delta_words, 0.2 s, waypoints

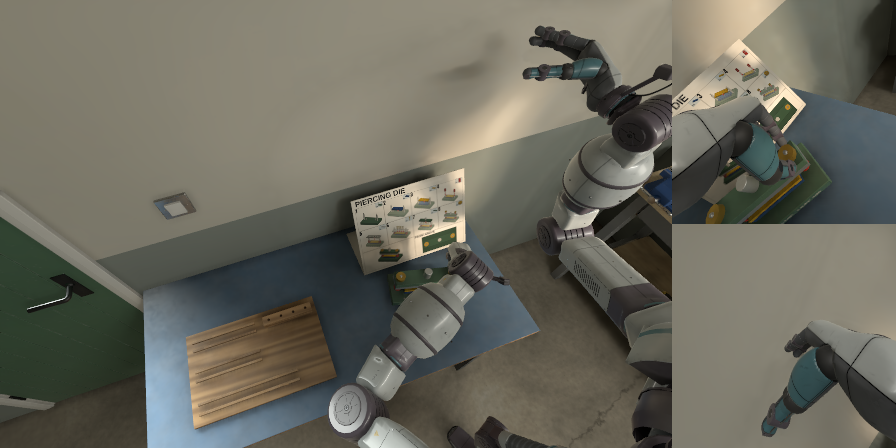R 414 415 700, -91 0 41, 41 -6 91, 119, tips 21 -14 152, 30 130 154, 6 130 155. L 357 1031 492, 0 100 -1, -12 -1 -99, 15, tips 24 -33 153, 23 -82 154, 9 -54 86. Base. Camera 1156, -2 83 55, 100 3 0

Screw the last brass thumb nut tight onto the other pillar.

R right 0t500500500i500500500m500500500 L away 1 tipaway 0 open 9t497505499i499492501m499500506 B500500500
